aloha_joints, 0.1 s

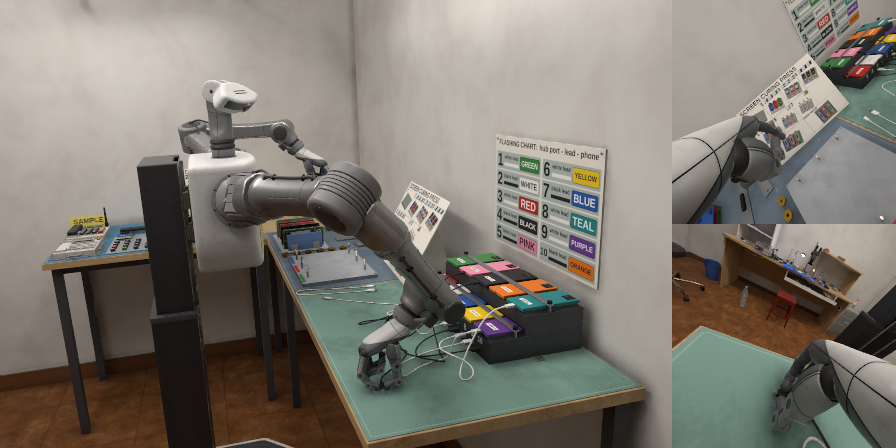R joints 73 89 -117 103 -71 75 32, 315 -487 3, -1 -14 -99, -97 24 -2, 1, tips 18 38 123, 19 63 123, 6 48 72, -11 45 64. L joints 103 130 -98 131 -79 54 -173, 378 406 283, 0 0 -100, -97 23 0, 0, tips 27 -86 102, 31 -119 131, 6 -43 70, -10 -41 63. Torso joints 710. Base. Camera -4 -1508 633, 22 95 -24, 97 -24 -5
[1.798, 2.273, -1.706, 2.287, -1.383, 0.943, -3.013, 0.00, 0.027, -0.086, 0.102, 0.031, -0.119, 0.131, 0.006, -0.043, 0.070, -0.010, -0.041, 0.063, 1.281, 1.559, -2.046, 1.793, -1.236, 1.303, 0.550, 0.01, 0.018, 0.038, 0.123, 0.019, 0.063, 0.123, 0.006, 0.048, 0.072, -0.011, 0.045, 0.064, 0.710, 0.000, 0.000, 0.000]

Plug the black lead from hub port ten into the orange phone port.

[1.798, 2.273, -1.706, 2.287, -1.383, 0.943, -3.013, 0.00, 0.027, -0.085, 0.103, 0.031, -0.119, 0.131, 0.006, -0.043, 0.069, -0.010, -0.041, 0.063, 1.281, 1.558, -2.046, 1.793, -1.237, 1.302, 0.550, 0.00, 0.018, 0.042, 0.121, 0.020, 0.059, 0.122, 0.006, 0.048, 0.072, -0.011, 0.045, 0.064, 0.710, 0.000, 0.000, 0.001]
